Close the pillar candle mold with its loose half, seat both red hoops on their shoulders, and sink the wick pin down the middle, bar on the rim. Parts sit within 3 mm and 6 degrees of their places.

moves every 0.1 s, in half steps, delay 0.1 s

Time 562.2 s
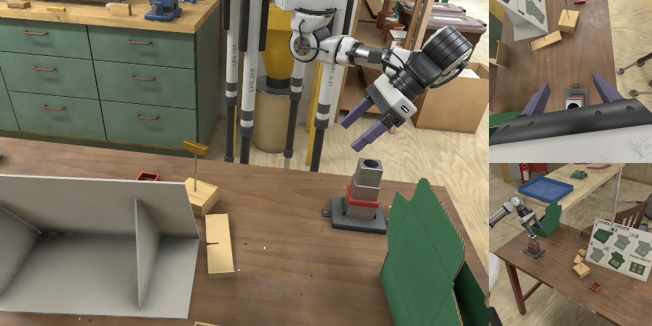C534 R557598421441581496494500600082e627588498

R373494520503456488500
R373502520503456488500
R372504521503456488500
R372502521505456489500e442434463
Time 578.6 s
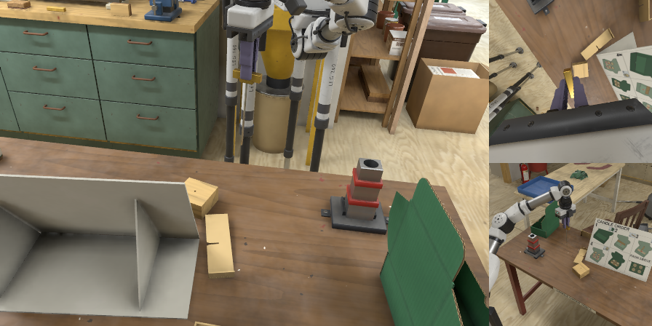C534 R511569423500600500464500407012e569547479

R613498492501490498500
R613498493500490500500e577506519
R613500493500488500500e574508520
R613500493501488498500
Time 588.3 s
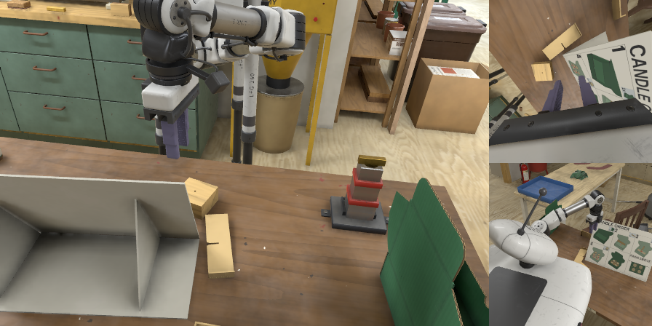C534 R479591389504600501473502404031e526558459

R503476497495498502500
R510448487478494505500
R523426473465488510495
R544420456464480521500
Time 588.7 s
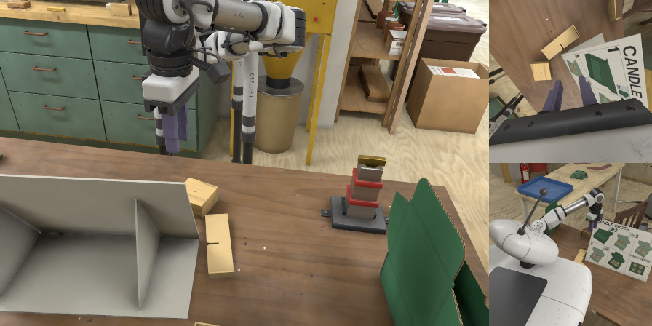C534 R479586388502600495475496403031e527556461

R563436443476474533500
R574480439496470542500
R574524443517470545500
R558562458539476540500
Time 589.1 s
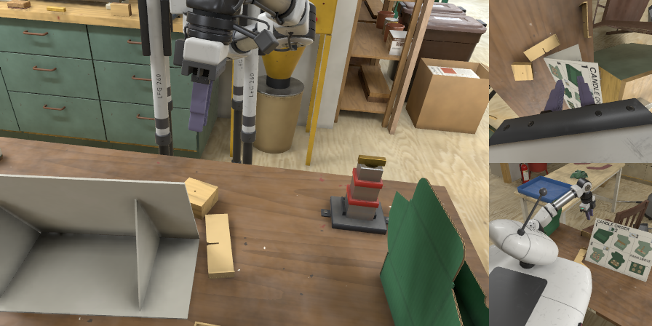C534 R490574378485596478494477403026e533555465

R539580476548482530500
R517588490536490516500
R508590497519496506500
R502590501
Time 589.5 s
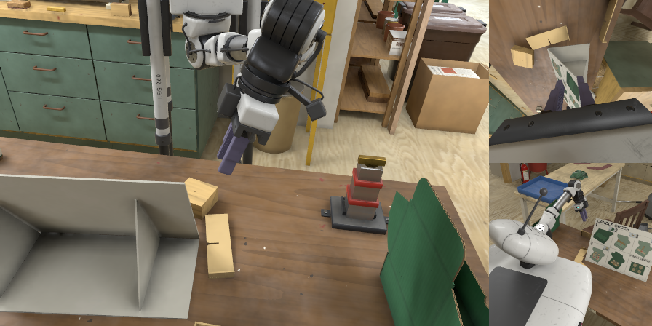C534 R499589372466594501511505401026e525565456

R500590500
R500592500
R501590498
R503590499
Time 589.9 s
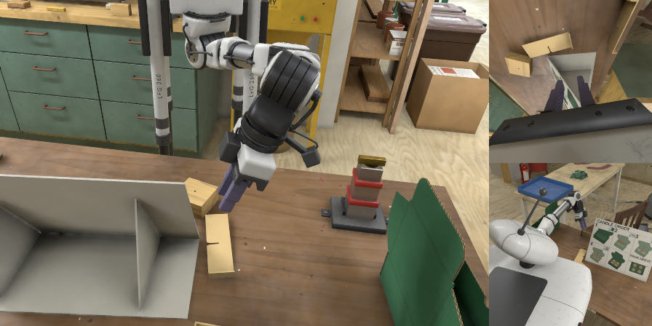C534 R499607372465594504511508401026e531575456

R500588500
R500590500
R501588498e511550505
R501584498e507550503
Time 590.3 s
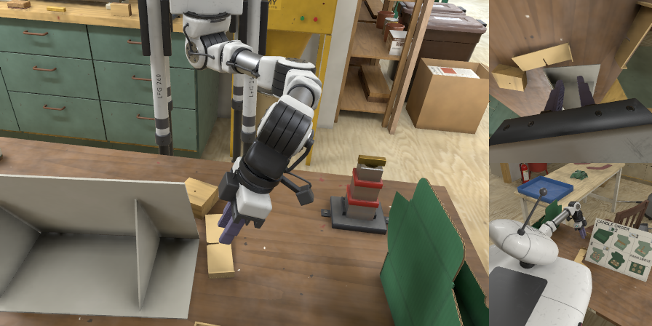C534 R499625372465594504510508401026e535584458

R503576499
R500554500
R500528500
R500510500
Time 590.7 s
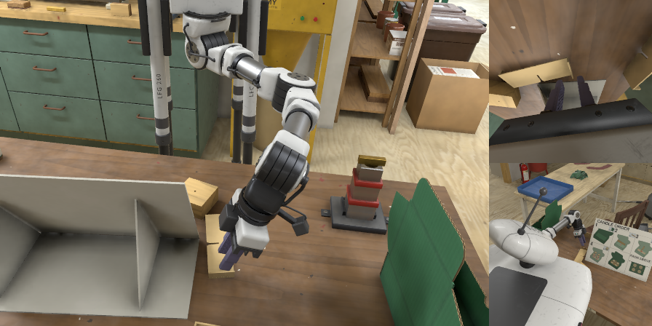C534 R499640372465594504510508401026e536593458

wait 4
R500500500
hold
hold
R500504500
R499508502503498499500
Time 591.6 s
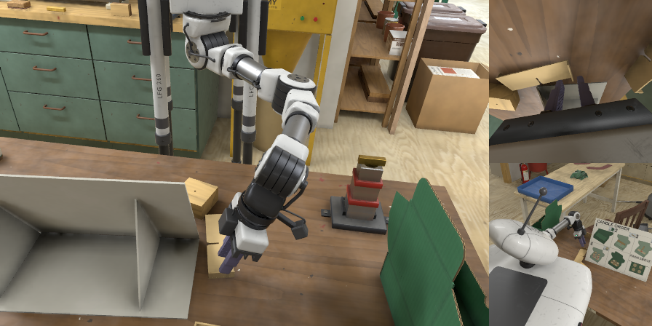C534 R499641372465594504510508401026e536594458

R497518501
R497526501
R498532499
R500530500500500500474
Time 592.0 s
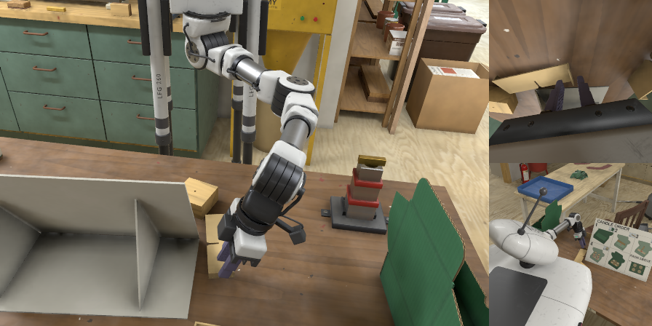C534 R499645372465594504511509401026e536595458

R500522500
R500514500
hold
hold
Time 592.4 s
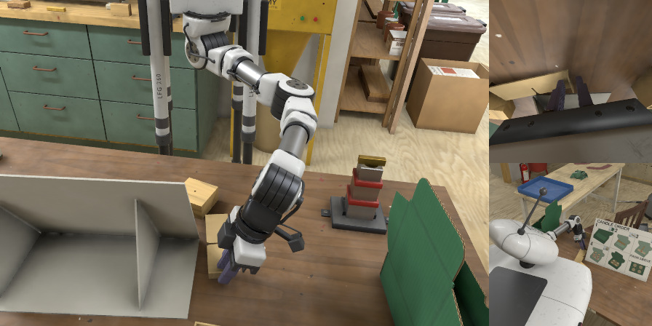C534 R499650372465594504511509401015e536597458

hold
hold
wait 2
R500494500
R500486500
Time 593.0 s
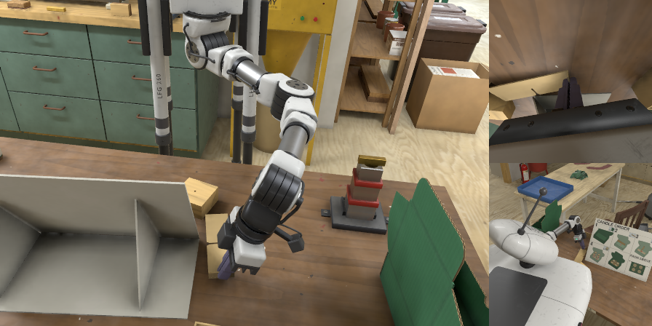C534 R499650372465594504511509401002e536597458

R503472503500502500500
R507466510500504500500
R519472526500512500500
R535486544500522500500
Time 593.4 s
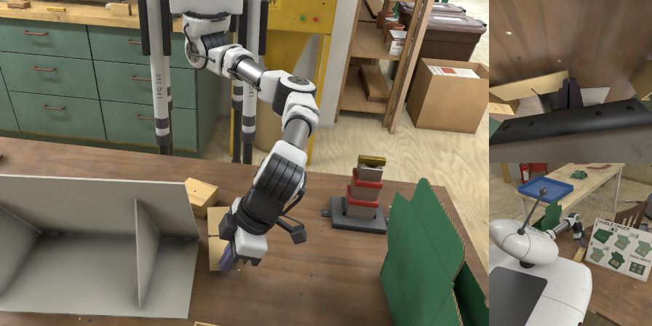C534 R500644373466594505509509401002e536595459

R551496562500532500500
R561498574502538501500
R565500580502542501500
R566500582502542501500
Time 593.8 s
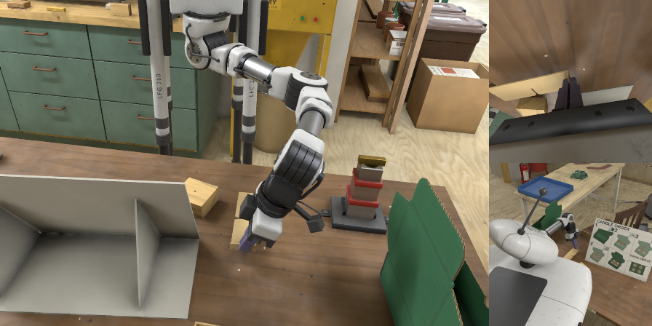C534 R510643386468594513487509401002e544595466

R564502581500542500500
R563502579500540500500e543484556
R555504568500536500500e535474549
R544506553502528501500e525474537
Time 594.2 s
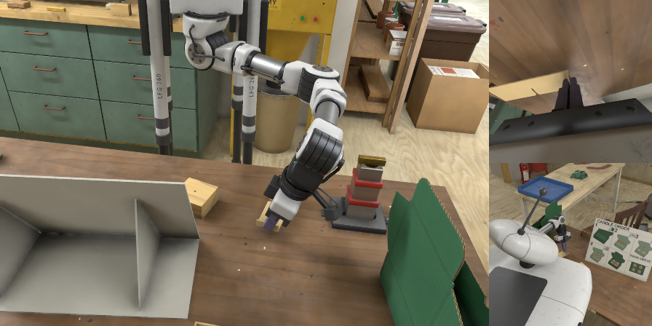C534 R523643402472594521459508409002e554594477

R527516532502518501500e515484520
R515524515e507492510
R505526504501502498500
R500522500
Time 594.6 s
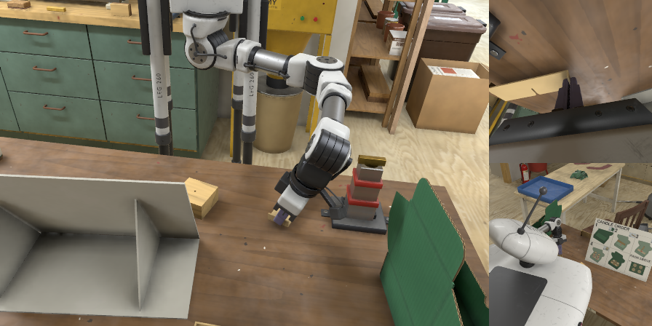C534 R528647408475594525449509414002e557590482

R498516499
R500510500
hold
hold
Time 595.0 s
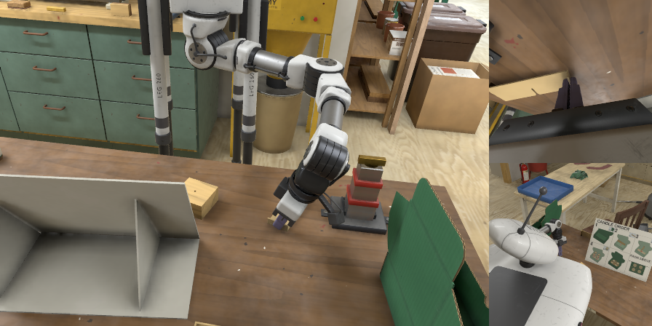C534 R528650408475594525449509414002e557591482

hold
hold
R500500500500500500520
hold
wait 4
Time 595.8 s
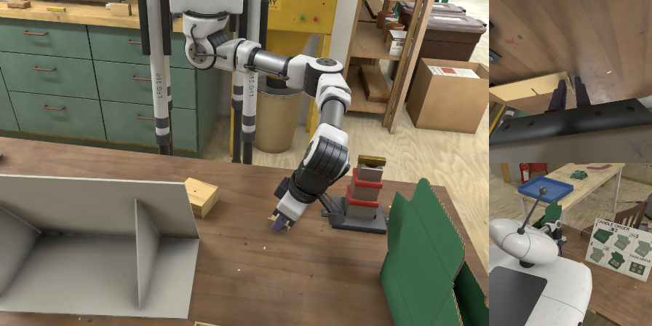C534 R528650408475594525449509414022e557592482

R500500500498500499500
R500500500495500496500
R500500500492502488500
R500500500484504471500
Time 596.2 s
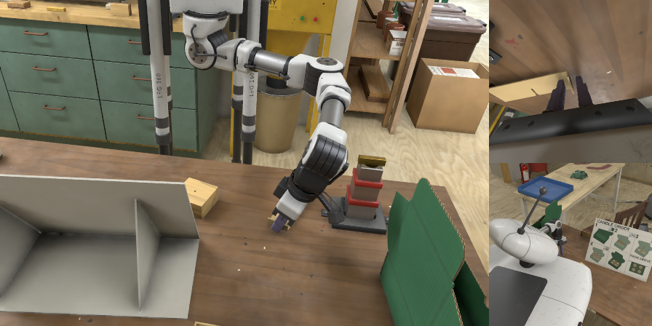C534 R528650408477595523449509414022e558591483

R502500501478504457500
R502498501471504448500
R502498501468506444500
R500496500466506443500
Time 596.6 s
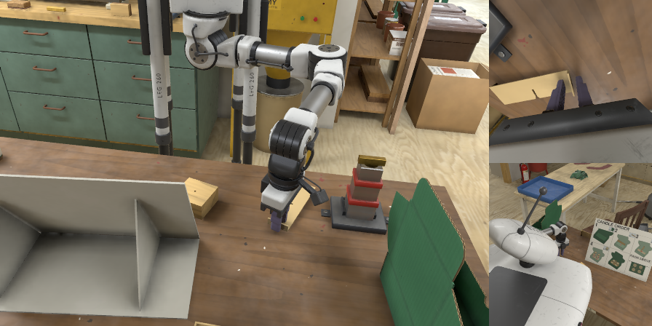C534 R529649408507600507449509414022e559584486

R500494500466506443500
R500496500466506443500
R501498498468506444500
R503502499470506445500e477484468
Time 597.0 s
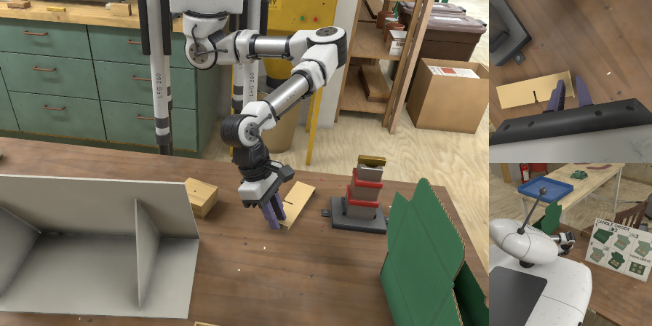C534 R528648408544588482449508414022e558574487

R500502500473506448500
R500500500478504462500
R500498500486504478478
hold
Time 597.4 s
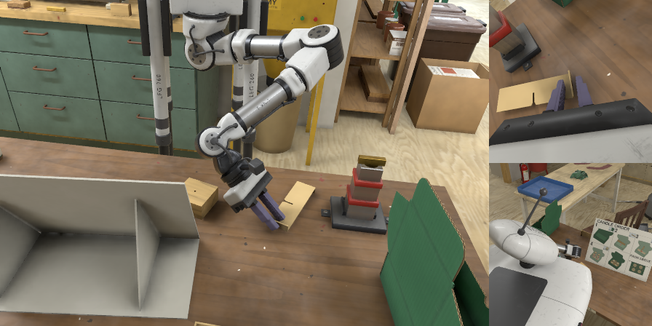C534 R528648408567566466448508415022e553571480

R500500500499500497500
hold
hold
hold
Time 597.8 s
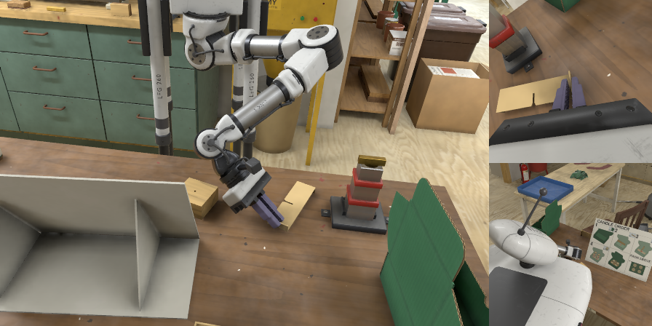C534 R528648408568564465448508415002e552571479

hold
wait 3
R500494500
R500484500502500501500
R498464495506496507500
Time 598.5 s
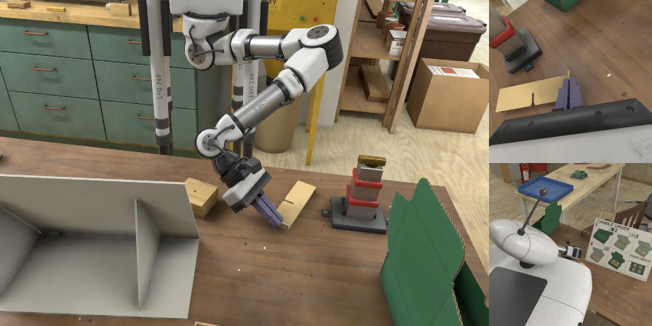C534 R528648408568564465448508415002e552571479

R494448489509492515500
R490446478516486529500
R484454471520482539500
R481472465521478547500
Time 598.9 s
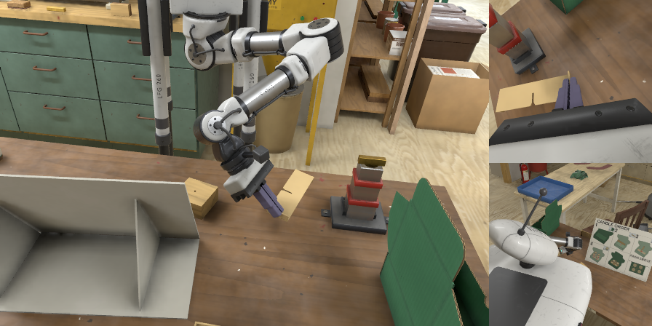C534 R527638405561575475453509412002e553567480

R480490462520476548500
R478502462518476552500
R476504461516476553500
R477504459511476553500
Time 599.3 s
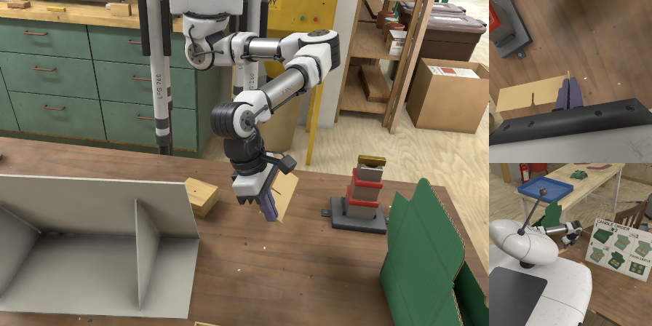C534 R523636397534594496466508406002e551572477

R478502457509474552500
R478500457507474553500
R476498456506474555500
R478498455502474554500
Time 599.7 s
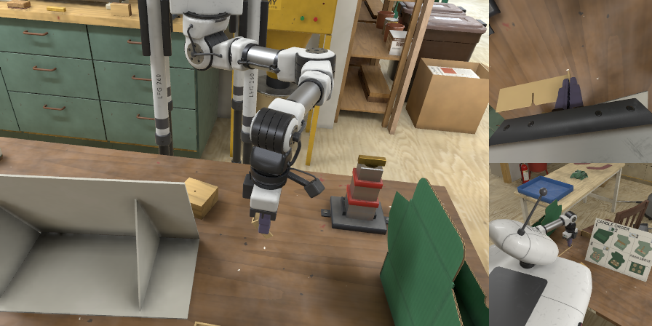C534 R518637389497600506481505402002e549582472

R477498453500472555500
R478500451498472554500
R478504451496472553500
R481512454494474548500
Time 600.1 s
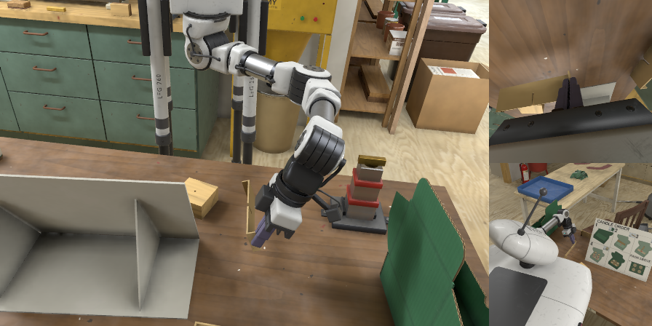C534 R514636379459591502499502400002e546591468

R487518461493476541500
R491524472494484528500
R496524485497490516500
R496518494499496508500
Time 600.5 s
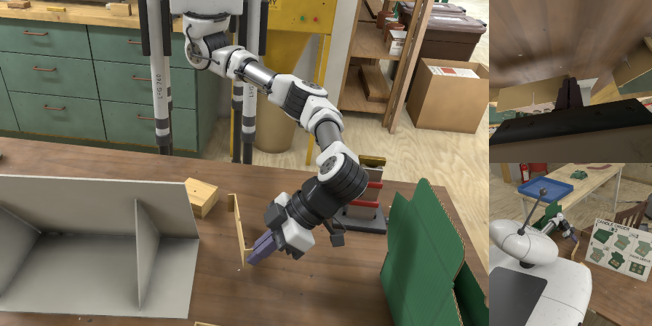C534 R511640372438578492513500401002e545601467

R499510497
R500506500
hold
hold
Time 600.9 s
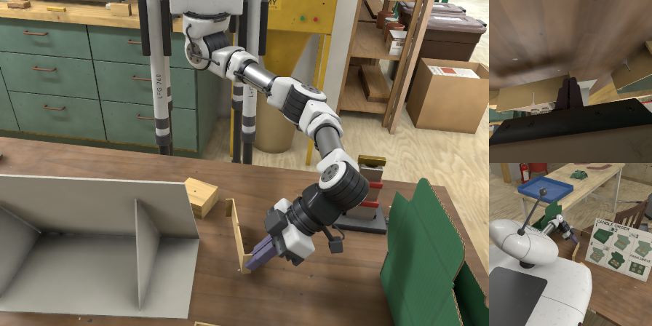C534 R511643372436577491514500401002e545603467

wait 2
R500502500
R500504500
R500508500
R500512500
R500516500
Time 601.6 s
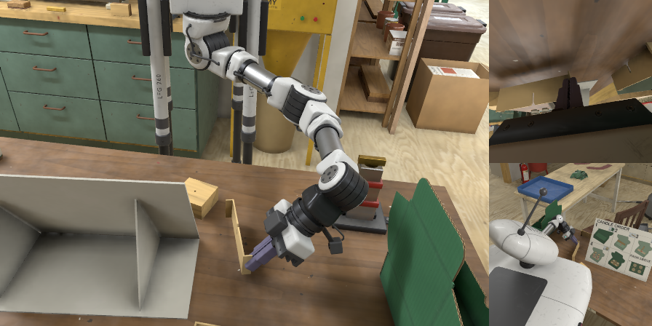C534 R511643372436577491514500401002e545604467

R500516500499500497500
R501510498
R500506500500500500522
R500504500500500500500
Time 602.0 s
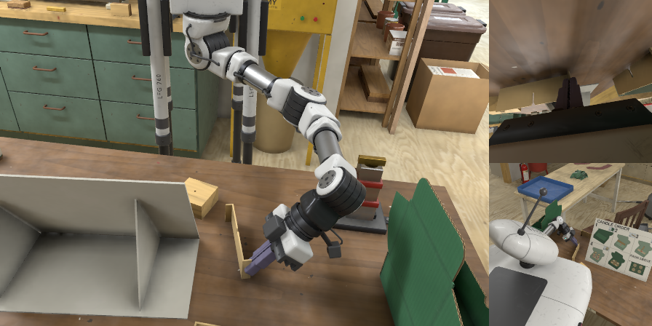C534 R511646372437577491514499401002e545605468

R500502500
hold
hold
hold
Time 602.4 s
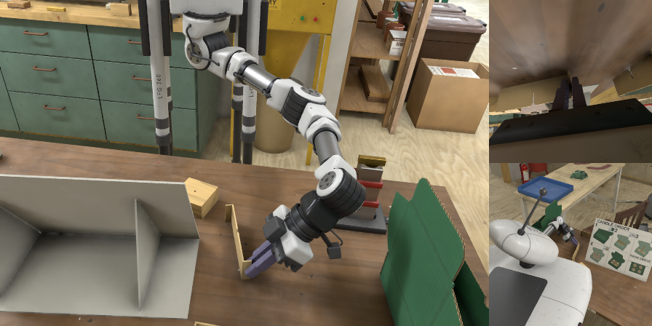C534 R511647372437577491514499401016e545605467

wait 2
R504500502
R506498501
R510490502
R511478500
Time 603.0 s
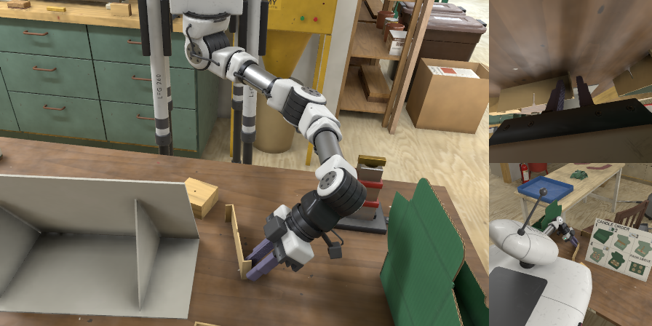C534 R511647372437577491514499401024e545605468

R508456501
R504434502500500500540
R500416511502500496540
R500410524502500490540
